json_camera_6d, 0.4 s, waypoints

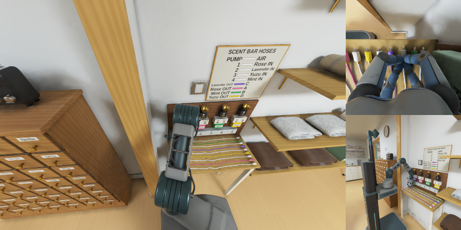R 22 250 914, -20 70 69, 63 -45 64, 5, tips 0 -13 156, 16 0 156, 0 11 159, -11 0 158. Base. Camera 811, 0 -75 -66
{"arm": {"position": [0.022, 0.250, 0.914], "rotation": [-0.751, -0.558, 0.353, 0.630, -0.447, 0.636], "gripper": 0.005, "thumb": [0.000, -0.013, 0.156], "index": [0.016, 0.000, 0.156], "middle": [0.000, 0.011, 0.159], "ring": [-0.011, 0.000, 0.158]}, "base": [0.000, 0.000, 0.000]}

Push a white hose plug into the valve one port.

{"arm": {"position": [0.028, 0.235, 0.901], "rotation": [-0.728, -0.612, 0.309, 0.618, -0.391, 0.682], "gripper": 0.000, "thumb": [0.000, 0.009, 0.142], "index": [-0.017, 0.000, 0.133], "middle": [0.000, -0.027, 0.130], "ring": [0.025, 0.000, 0.130]}, "base": [0.000, 0.000, -0.001]}
